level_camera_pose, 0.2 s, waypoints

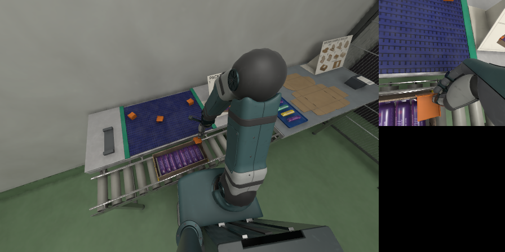R 64 697 395, -25 86 -44, 29 50 82, 0, tips 15 39 124, 21 55 125, 4 50 125. Base. Head -7 56. Camera 1607, 0 83 56, 100 0 0
R516674349475586456529550582000t500500500i500500500m500500500 B500500500 E500500

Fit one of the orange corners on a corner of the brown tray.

R516676349475586456530550581000t499506498i500497499m501496498
